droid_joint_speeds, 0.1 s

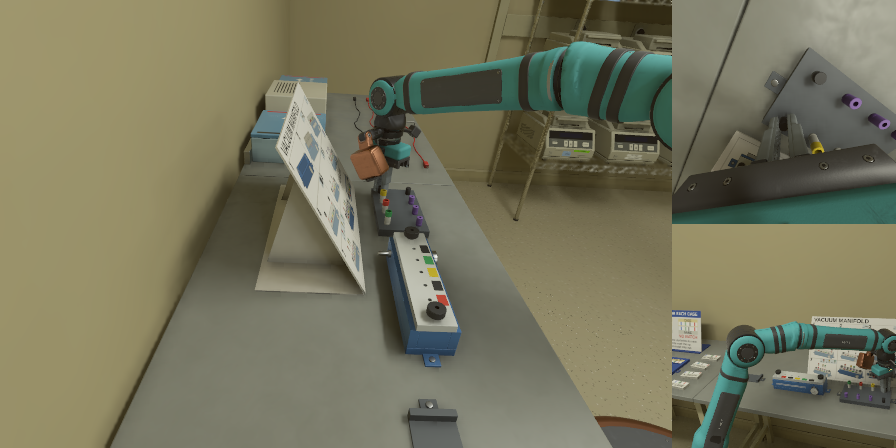R joints 66 22 84 0 73 -98, 383 -740 34, 0 0 -100, -53 85 0, 11. Base. Camera 745 104 468, -24 -82 -52, -97 25 6

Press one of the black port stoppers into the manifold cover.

[0.00, -0.02, -0.09, 0.00, 0.12, 0.00, 1.00, 0.000, 0.000, 0.00]
